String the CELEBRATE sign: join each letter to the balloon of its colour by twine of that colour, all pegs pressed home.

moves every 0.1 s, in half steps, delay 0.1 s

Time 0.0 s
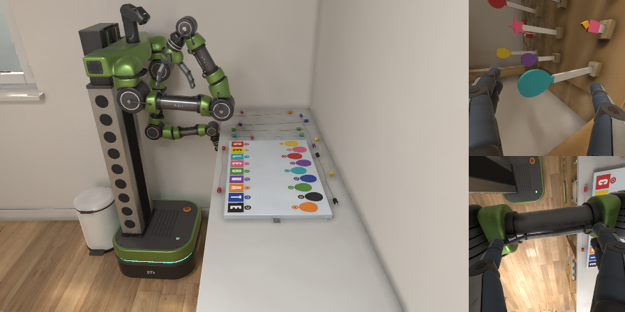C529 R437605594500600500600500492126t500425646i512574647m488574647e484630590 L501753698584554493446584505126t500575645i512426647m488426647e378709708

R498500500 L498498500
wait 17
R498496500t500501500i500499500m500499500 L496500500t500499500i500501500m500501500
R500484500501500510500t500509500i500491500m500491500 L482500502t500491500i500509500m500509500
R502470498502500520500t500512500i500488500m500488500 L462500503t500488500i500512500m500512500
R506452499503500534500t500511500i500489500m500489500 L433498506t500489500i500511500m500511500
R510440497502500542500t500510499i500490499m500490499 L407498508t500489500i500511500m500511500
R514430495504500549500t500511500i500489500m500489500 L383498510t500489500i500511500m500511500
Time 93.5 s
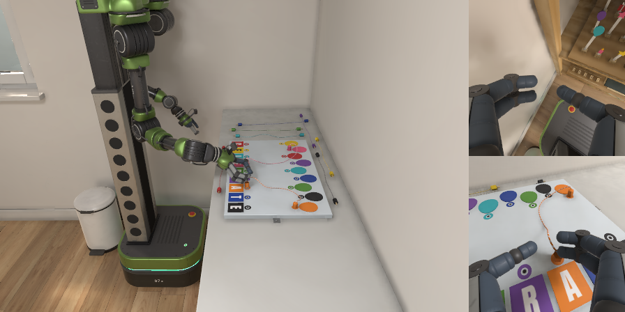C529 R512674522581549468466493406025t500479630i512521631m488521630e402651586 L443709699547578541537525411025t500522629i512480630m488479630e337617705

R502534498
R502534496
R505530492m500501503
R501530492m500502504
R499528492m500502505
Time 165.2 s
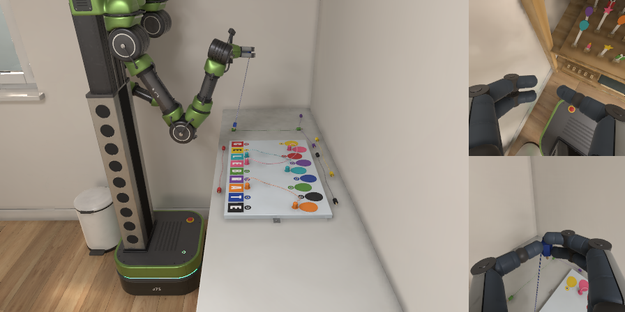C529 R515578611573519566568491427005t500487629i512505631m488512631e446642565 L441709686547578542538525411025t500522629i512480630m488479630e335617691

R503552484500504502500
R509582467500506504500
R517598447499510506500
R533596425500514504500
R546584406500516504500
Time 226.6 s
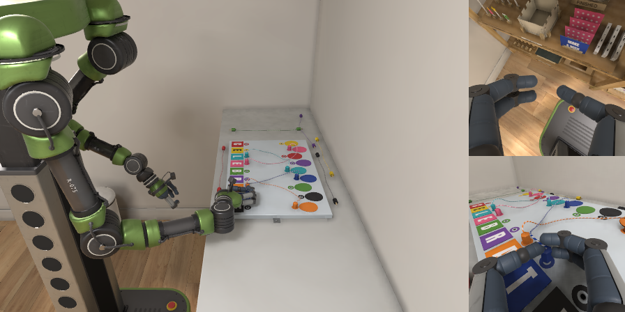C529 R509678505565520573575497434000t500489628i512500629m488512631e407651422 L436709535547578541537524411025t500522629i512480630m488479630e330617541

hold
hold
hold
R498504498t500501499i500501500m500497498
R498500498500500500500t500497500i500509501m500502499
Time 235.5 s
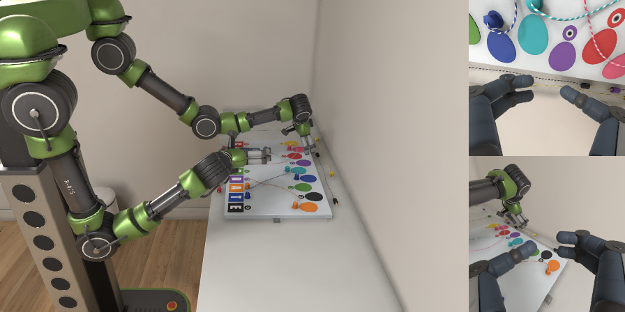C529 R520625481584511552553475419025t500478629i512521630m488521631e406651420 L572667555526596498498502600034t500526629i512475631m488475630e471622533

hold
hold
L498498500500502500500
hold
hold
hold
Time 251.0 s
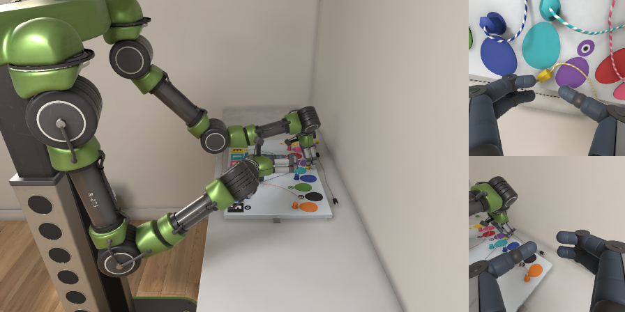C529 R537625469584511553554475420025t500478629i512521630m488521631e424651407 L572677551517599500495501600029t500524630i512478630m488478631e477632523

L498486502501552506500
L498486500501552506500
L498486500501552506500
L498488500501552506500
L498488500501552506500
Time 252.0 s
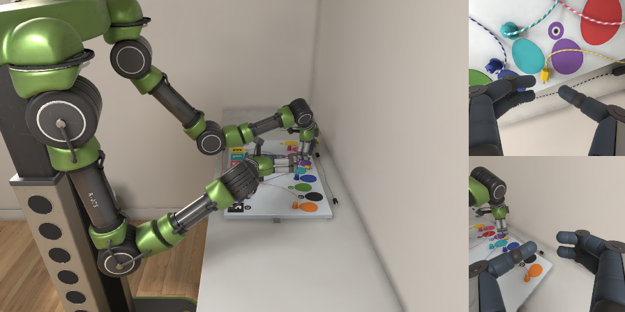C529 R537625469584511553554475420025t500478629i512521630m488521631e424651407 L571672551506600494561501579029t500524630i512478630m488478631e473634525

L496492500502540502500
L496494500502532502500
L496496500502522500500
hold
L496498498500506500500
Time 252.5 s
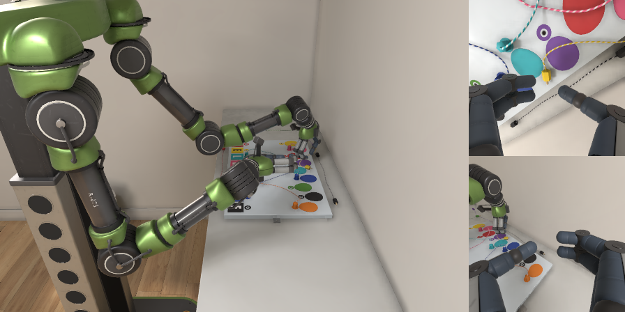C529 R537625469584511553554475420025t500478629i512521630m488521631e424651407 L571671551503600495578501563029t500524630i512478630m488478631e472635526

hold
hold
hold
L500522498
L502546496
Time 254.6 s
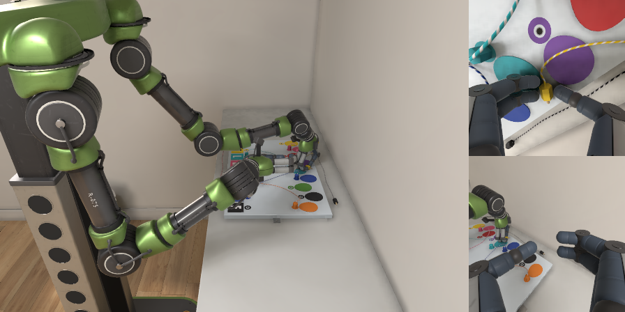C529 R537625469584511553554475420025t500478629i512521630m488521631e424651407 L571685551502600495579502562015t500516629i512484630m488485631e471635526

Lt500496501i500504501m500505500
Lt500498501i500504501m500505500
Lt500501500i500505501m500500499
Li500505500
Li500505500m500499499
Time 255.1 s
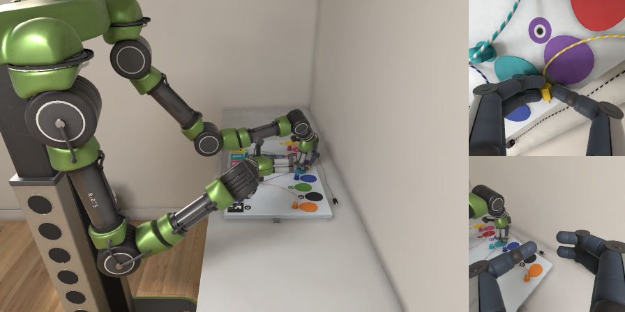C529 R537625469584511553554475420025t500478629i512521630m488521631e424651407 L571685551502600495579502562010t500515630i512489631m488487631e471635526

Li500505500
Lt500499500i500500501
Lt500497498i500501499m500502499
Lt500496498i500501499m500503499
hold
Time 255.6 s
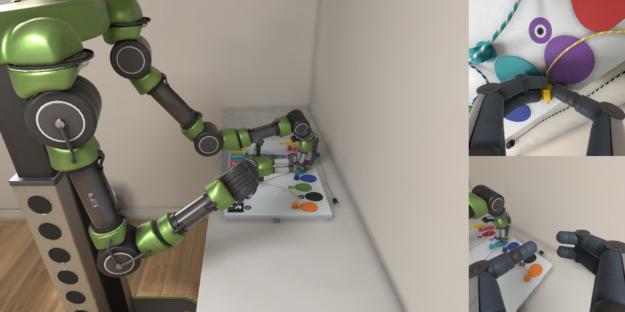C529 R537625469584511553554475420025t500478629i512521630m488521631e424651407 L571685551502600495579502562009t500515629i512491630m488487630e472635526

L498496500
L498486500
L498468504496498498500
L497444510491494493500
L498416522483488490500t500498499i500502499m500502499
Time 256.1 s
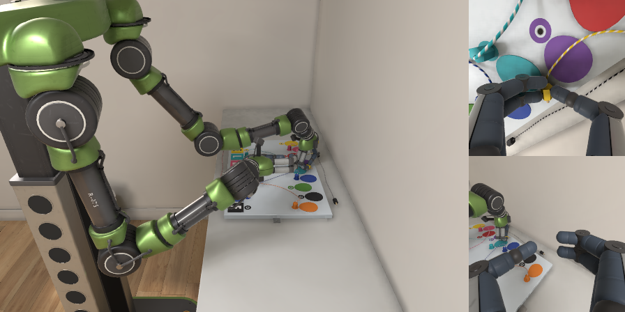C529 R537625469584511553554475420025t500478629i512521630m488521631e424651407 L571682551503600493578502562006t500513628i512492630m488488630e471635526

L497390538477482486500m500503499
L497376556471478483500
L498374574468474481500t500498499
L496380590468474481500
L497384602468474481500
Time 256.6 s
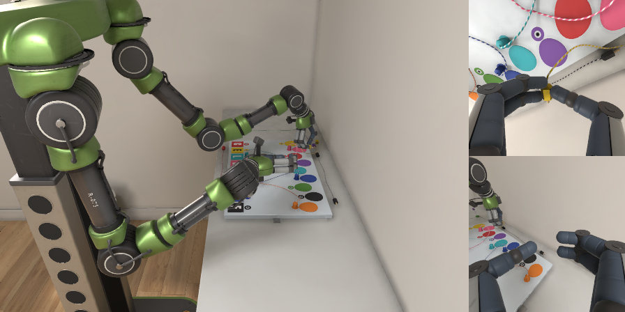C529 R537625469584511553554475420025t500478629i512521630m488521631e424651407 L571660562516596477569506572005t500513628i512492630m488488630e473633534

L497392608470476481500
L498394612470476479500
L496398614470476479500
L496400614470474479500
L494400614472474479500
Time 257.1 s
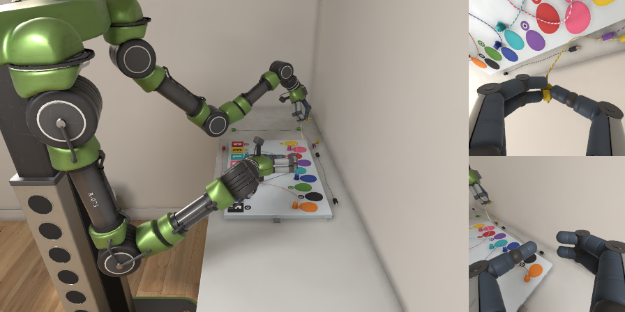C529 R537625469584511553554475420025t500478629i512521630m488521631e424651407 L572641581531587463559513580005t500513628i512492630m488488630e475627546

L494398612472474479500
L495394608472474477500
L491390604470474477500
L486384591468474477500
L481378575466474475500
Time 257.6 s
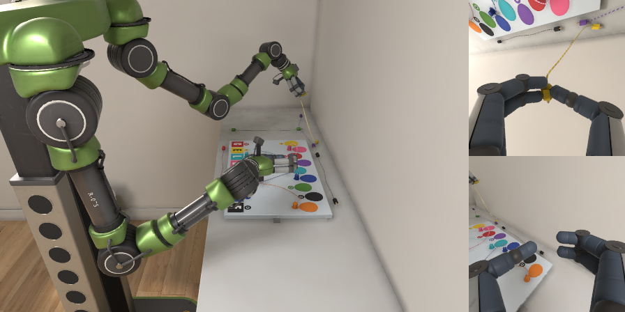C529 R537625469584511553554475420025t500478629i512521630m488521631e424651407 L571619604552571453545524586005t500513628i512492630m488488630e476615565

L474378542464476475500
L466382503462478475500
L458398458460480476500
L449416417458482478500
L446440387458486478500
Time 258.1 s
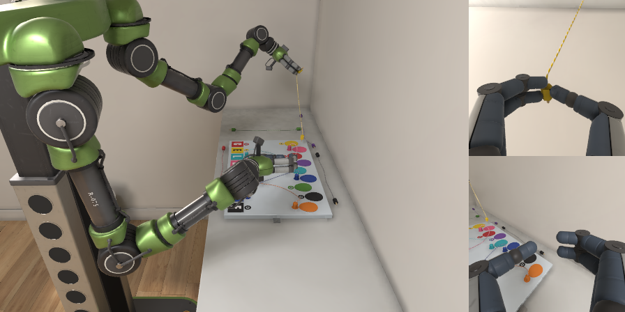C529 R537625469584511553554475420025t500478629i512521630m488521631e424651407 L566599607568551448537537585005t500513628i512492630m488488630e473612570

L441460368460488480500
L444478365463490483500
L445490369465492485500
L452496381471494487500
L459500400475496490500
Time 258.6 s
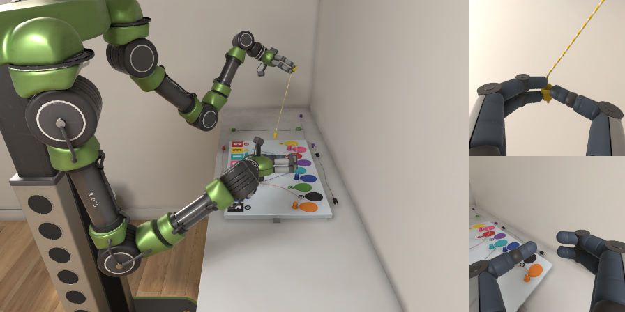C529 R537625469584511553554475420025t500478629i512521630m488521631e424651407 L556592581579526444536554576005t500512628i512492630m488488630e463630557

L468500425481498492500
L480500454
hold
hold
hold
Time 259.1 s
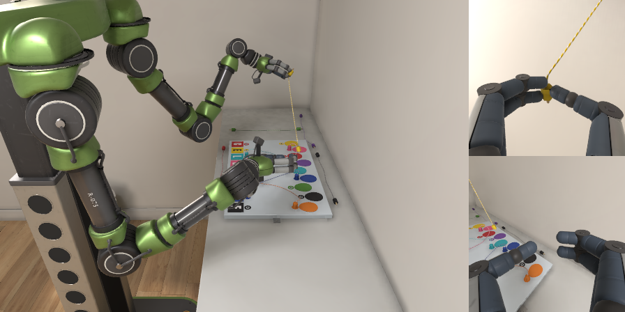C529 R537625469584511553554475420025t500478629i512521630m488521631e424651407 L552592571580519443537559572005t500513628i512492630m488488630e459635552

hold
hold
hold
hold
B499499500
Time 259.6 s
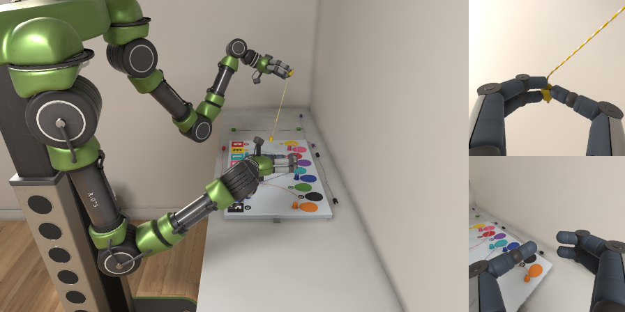C529 R537625469584511553554475420025t500478629i512521630m488521631e424651407 L552592571580519443537559571005t500512628i512492630m488488630e459635551

B491494500
B478485500
B465477500
B459473500
B462475500
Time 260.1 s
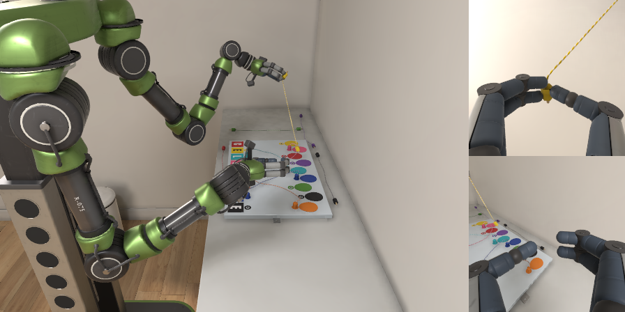C529 R525625461584511553554475420025t500478629i512521630m488521631e411651399 L540592564580519443537559571005t500513628i512492630m488488630e446635544

B472481500
hold
hold
hold
hold
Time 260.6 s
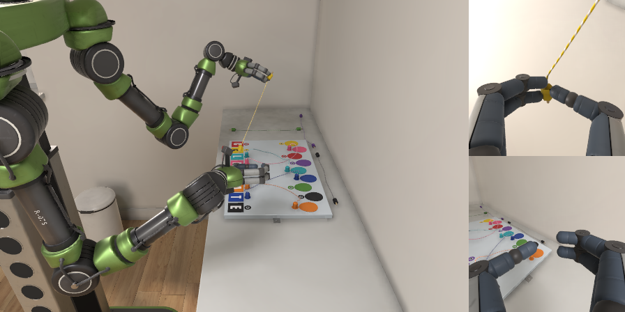C529 R519625457584512553554475420025t500478629i512521630m488521631e405651395 L533592559580519443537560571005t500513628i512492630m488488630e439635539

hold
hold
L487490491
hold
hold
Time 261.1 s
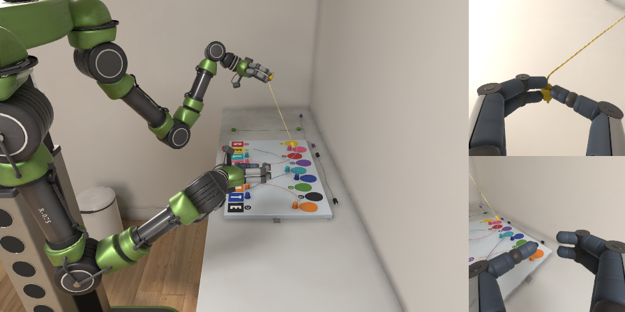C529 R517624456584511553554475419025t500478629i512521630m488521631e404651395 L532591559580519443537559572005t500512628i512492630m488488630e439635539

hold
hold
hold
hold
hold
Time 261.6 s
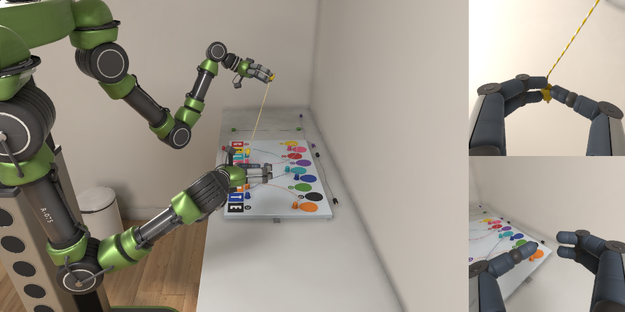C529 R518625457584511553554475420025t500478629i512521630m488521631e405651395 L532592559580519443537559571005t500512628i512492630m488488630e439635539

hold
hold
hold
hold
L490498479492498499500
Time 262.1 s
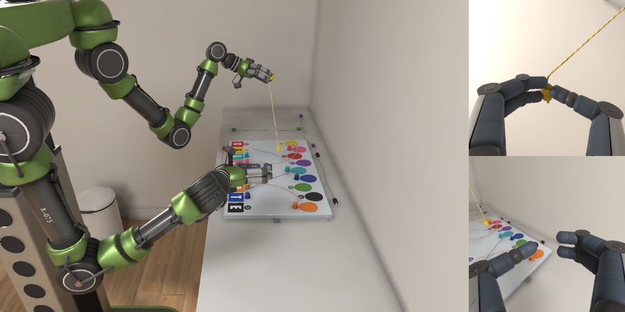C529 R518625457584511553554475420025t500478629i512521630m488521631e405651395 L533592559580519443537560571005t500512628i512492630m488488630e439635539

L481502460482496500500
L471506439468492501500
L464512427458490502500
L464520425453486504500
L466530431451486506500
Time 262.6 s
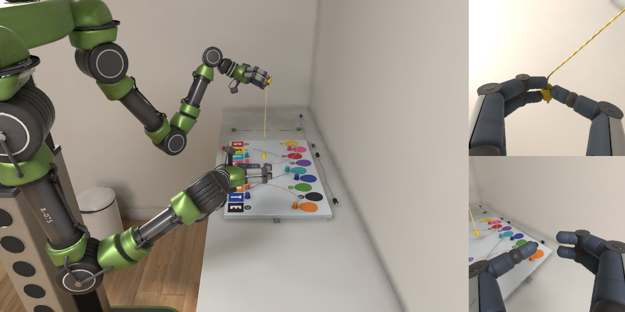C529 R518625457584511553554475420025t500478629i512521630m488521631e405651395 L529593551582510444533571562005t500512628i512492630m488488630e435639534

L473540445451486506500
L479550460451486506500
L490554479451484508500
L496556498451482508500
L505554516451482508500
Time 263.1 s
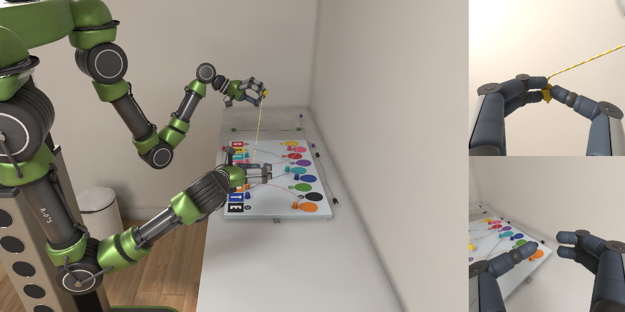C529 R518625457584511553554475420025t500478629i512521630m488521631e405651395 L525601542588496452525589538005t500512628i512492630m488488630e424646523

L511554531453480508500
L518548546453480508500
L523544556453478508500
L528538565453478506500
L530534573453478506500
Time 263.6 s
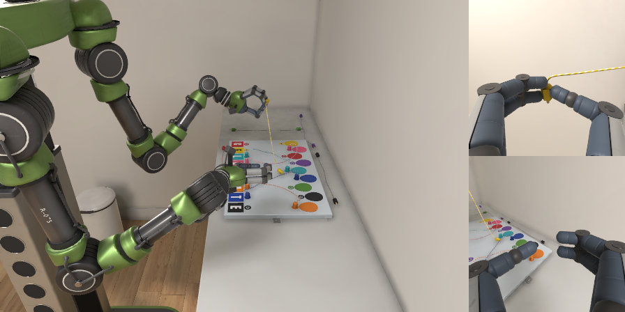C529 R518625457584511553554475420025t500478629i512521630m488521631e405651395 L529612551594487469516598508005t500512628i512492630m488488630e419648519

L531532577453478506500
L533530581453476506500
L535530581453478506500
L535532581453476506500
L535532581453478504500
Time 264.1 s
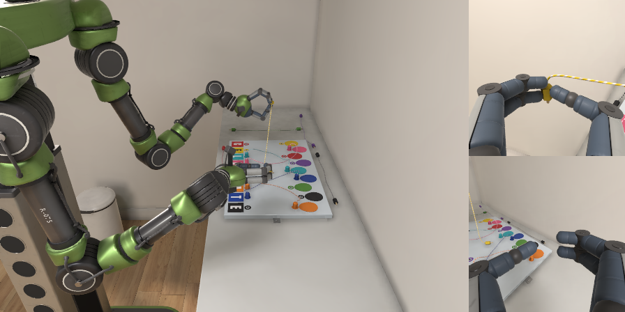C529 R518625457584511553554475420025t500478629i512521630m488521631e405651395 L536618568598484488513597478005t500512628i512492630m488488630e422647524

L535534581453478506500
L533536579453478506500
L533538577451478506500
L532542575451478506500
L532544571453478506500
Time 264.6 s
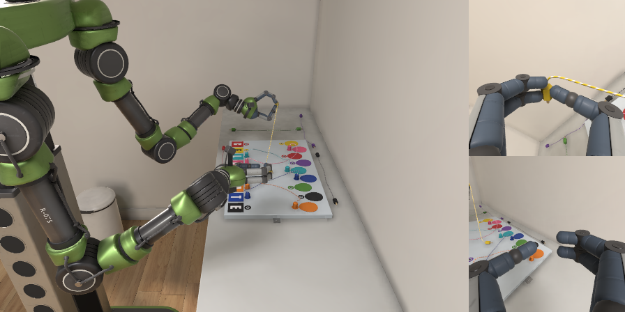C529 R518625457584511553554475420025t500478629i512521630m488521631e405651395 L543626584599487507515586451005t500512628i512492630m488488630e427644530

L530550569453478506500
L528552565453478506500
L525558560453478506500
L523560554453478506500
L522566550453478508500
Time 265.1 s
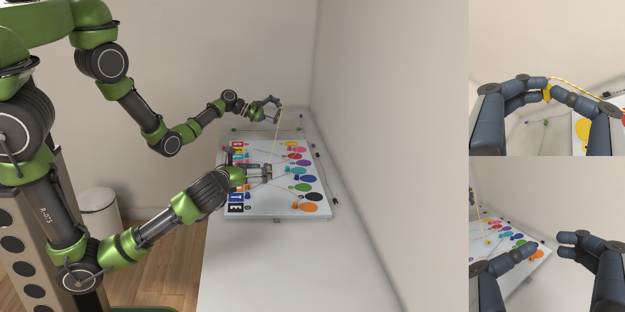C529 R518625457584511553554475420025t500478629i512521630m488521631e405651395 L549637597597496525521567429005t500512628i512492630m488488630e432640535

L520570544453478508500
L517574538453478508500
L513578531453478508500
L510580523451478506500
L508584519451478506500
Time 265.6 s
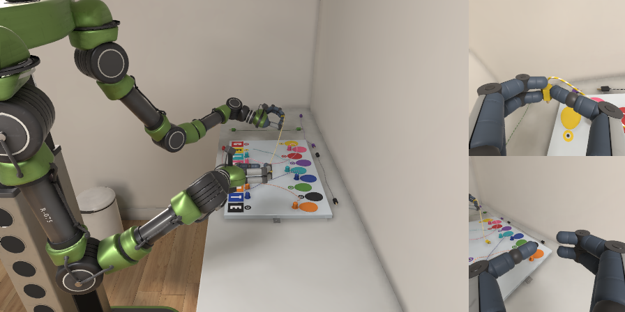C529 R518625457584511553554475420025t500478629i512521630m488521631e405651395 L553652606592511537530543415005t500512628i512492630m488488630e435638538

L507586515453478508500
L505584510453480508500
L501578506457480508500
L500572504461482507500
L500558502469486505500
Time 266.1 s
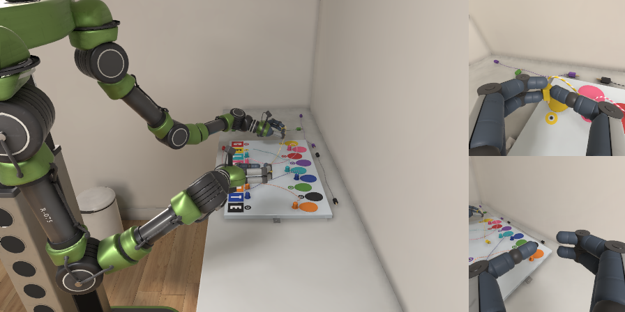C529 R518625457584511553554475420025t500478629i512521630m488521631e405651395 L554669608585528544541517410005t500512628i512492630m488488630e438635540

L500544500476488504500
L498528498
L498512498492496501500
hold
L498498498
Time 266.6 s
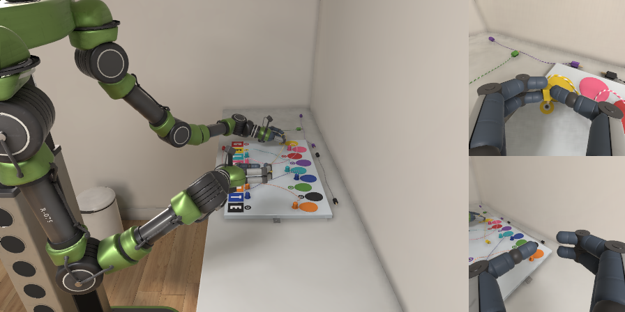C529 R518625457584511553554475420025t500478629i512521630m488521631e405651395 L554676609583534545545508411005t500512628i512492630m488488630e439634541

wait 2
L496504496508504505500
L495510493515506509500
L496514496515506509500
L498514498
L502512500506502503500
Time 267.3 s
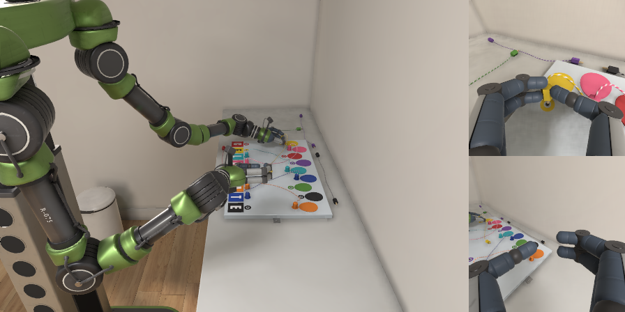C529 R518625457584511553554475420025t500478629i512521630m488521631e405651395 L554678608582535545542515411005t500512628i512492630m488488630e440634541

L502512500
L502508500
hold
hold
Lt500498500
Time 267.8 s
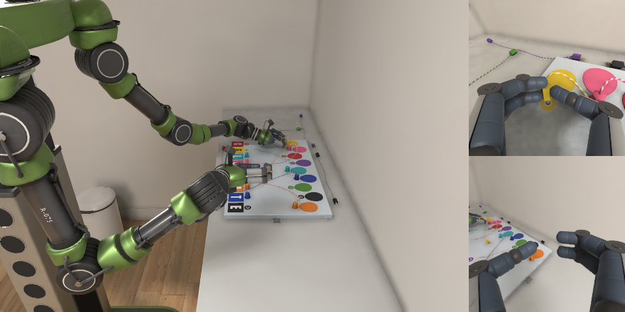C529 R518625457584511553554475420025t500478629i512521630m488521631e405651395 L555680609582534545542517411005t500512627i512493629m488488631e441633542

Lt500499500i500501500
Lm500502499
hold
Lt500498500
Lt500498499m500503498
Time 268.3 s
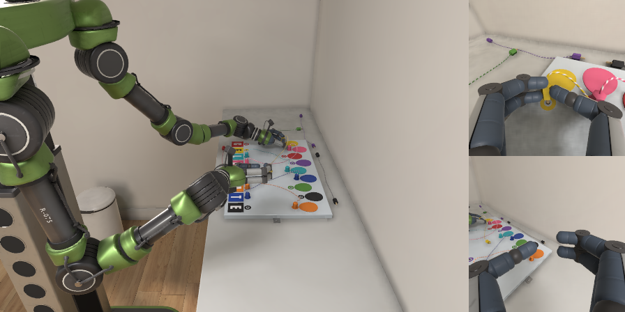C529 R518625457584511553554475420025t500478629i512521630m488521631e405651395 L555680609582534545542517411004t500512628i512493630m488488631e441633542

Li500502499
L494498497t500498499m500504498
L491498493
L487500493
L487502491
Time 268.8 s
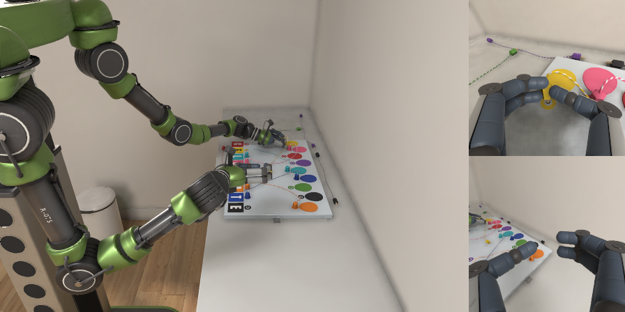C529 R518625457584511553554475420025t500478629i512521630m488521631e405651395 L554680608582534545542517411004t500511628i512494629m488487631e440634541

L487504491i500501500
L489506493
L488508495i500501500
L490510497t500499500
L492512497t500499500m500502499
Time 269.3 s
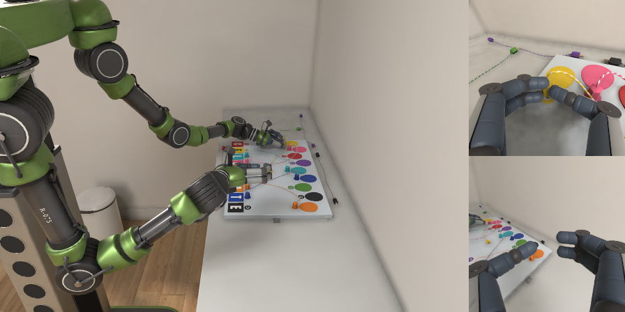C529 R518625457584511553554475420025t500478629i512521630m488521631e405651395 L552680607583534545542517411002t500511628i512494629m488489630e439635540

L494512497
L496512498i500501501
hold
hold
hold
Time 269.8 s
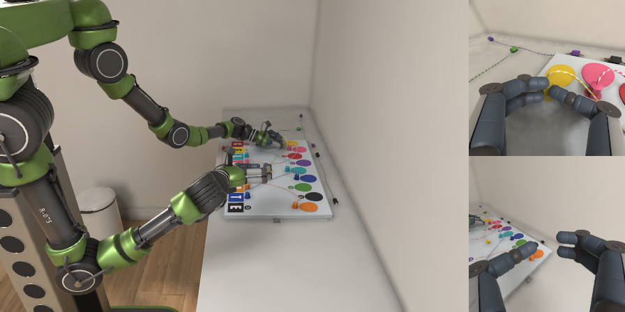C529 R518625457584511553554475420025t500478629i512521630m488521631e405651395 L552680607583534545542517411002t500511628i512494629m488490630e439635540

L498504498m500501500
L496498498t500500499i500500499m500499500
L496494498t500502500i500498500m500498500
L496486498t500503500i500497500m500497500
L503468494492498505500t500505501i500495501m500496500
L509450491483496511500t500508501i500488501m500492500
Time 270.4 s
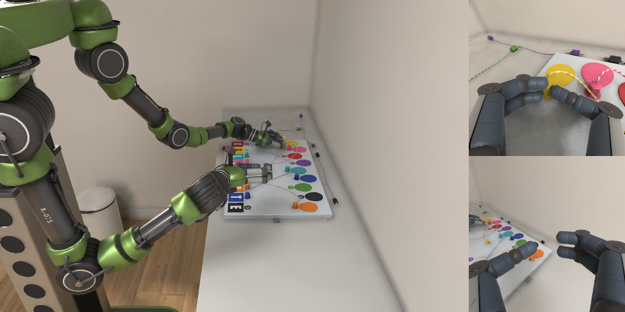C529 R518625457584511553554475420025t500478629i512521630m488521631e405651395 L552680607582535545542516411007t500514628i512492629m488487630e438636540

L522450482475494516500t500507501i500489501
L530464475472492518500i500491501m500495501
L528488478479494514500m500497501
L517508487
L504524496t500501500
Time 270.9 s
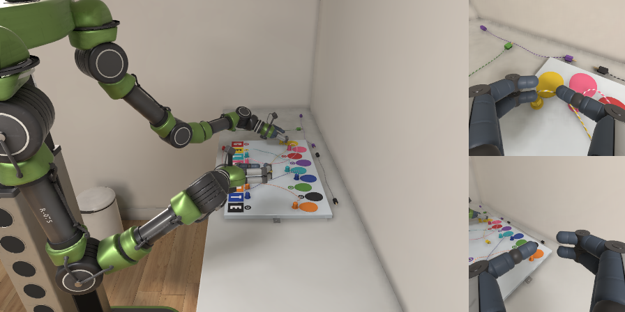C529 R518625457584511553554475420025t500478629i512521630m488521631e405651395 L556675604576549541544507410023t500521629i512481630m488480631e442634540

L498530502
L498528504
L500528504
L495526506m500497503
L492526503m500496504
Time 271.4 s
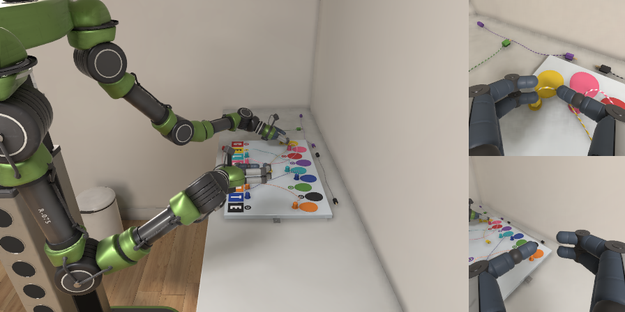C529 R517625456584511553554475419025t500478629i512521630m488521631e405651395 L557676605576549542544507411023t500521629i512480630m488483627e443632541

L490526499m500495505
L489524493m500494506
L493524491m500493506
L497522492m500492507
L498524496m500491507
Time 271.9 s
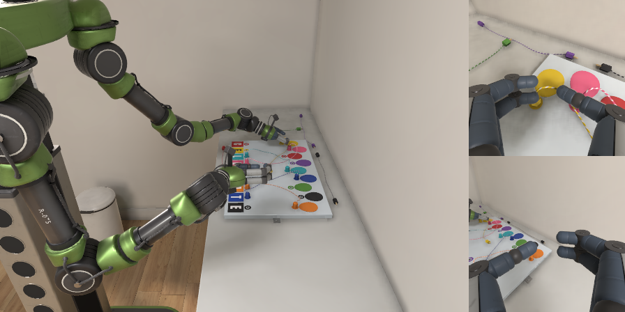C529 R518625456584511553554476419025t500478629i512521630m488521631e405651395 L557676604576549542544508411023t500521629i512480630m488482628e443633541

L498524502
Lm500492507
hold
Lm500492507
L498518502m500491507
hold
Lm500490507
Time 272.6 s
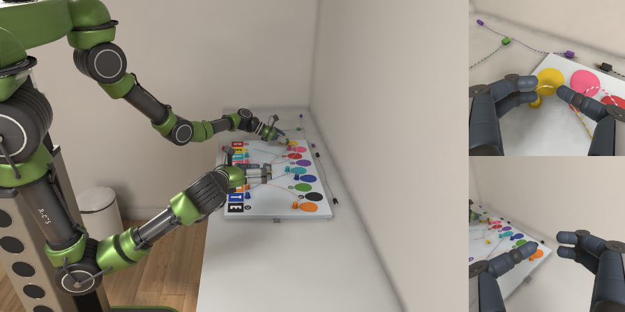C529 R518625456584511553554475419025t500478629i512521630m488521631e405651395 L556677604576550542544507411024t500521629i512480630m488481629e443633541

L498516502
L498506500m500490508
L496494498500500500500m500489508
L488488495
L481482492
L469468487
L461452483498500500500m500494502
